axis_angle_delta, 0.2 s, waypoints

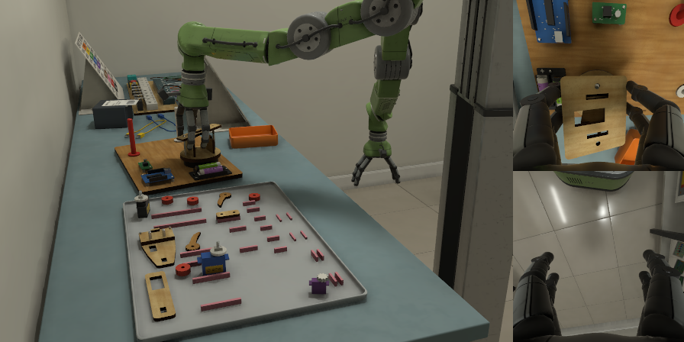R 71 -459 601, 0 0 -100, 99 13 0, 126, tips 18 -74 147, 18 74 147, -18 74 147, -18 -74 147. L 624 -4 903, 10 -1 -99, 44 -89 6, 72, tips 18 46 147, 18 -42 147, -18 -40 147, -18 43 147. Base. Camera 355 1297 1314, 7 -93 -36, -100 -7 -3

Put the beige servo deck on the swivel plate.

right position: 0.0 0.0 0.0; rotation: -0.78 -0.62 -0.03 0.1; thumb: 0.0 0.0 0.0; index: 0.0 0.0 0.0; middle: 0.0 0.0 0.0; ring: 0.0 0.0 0.0
left position: 0.0 0.1 0.1; rotation: 0.31 -0.17 0.94 0.2; gripper: 6.9; thumb: 0.0 -0.4 0.0; index: 0.0 0.0 -0.1; middle: 0.0 -0.1 0.0; ring: 0.0 -0.1 0.0
base: 0.0 0.0 0.0
